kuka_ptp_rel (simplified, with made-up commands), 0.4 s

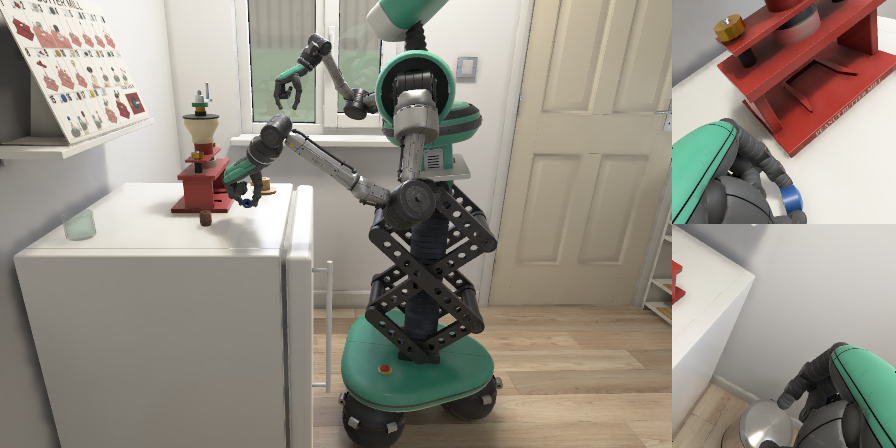R joints 69 42 -36 125 61 -101 52, 459 -104 1071, -3 15 -99, 98 20 0, 17, tips 15 24 124, 15 70 125, 7 43 74, -10 41 66, -21 39 60. L joints 1 36 30 118 60 -87 0, 432 379 892, -1 -25 -97, -100 8 -1, 9, tips 15 -30 125, 15 -64 125, 7 -44 67, -10 -42 60, -22 -41 54. Torso joints 228. Base. Camera 56 1368 1219, 15 -93 -35, -99 -16 2

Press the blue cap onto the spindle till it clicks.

R: PTP_REL {A1 -0.19, A2 0.05, A3 -0.08, A4 -0.01, A5 -0.11, A6 0.16, A7 -0.04}
R: GRIP(16.9)
L: PTP_REL {A1 -1.34, A2 -6.94, A3 6.15, A4 -3.15, A5 2.67, A6 0.91, A7 3.56}
L: GRIP(0.0)
SET_torso({t1 0.9})
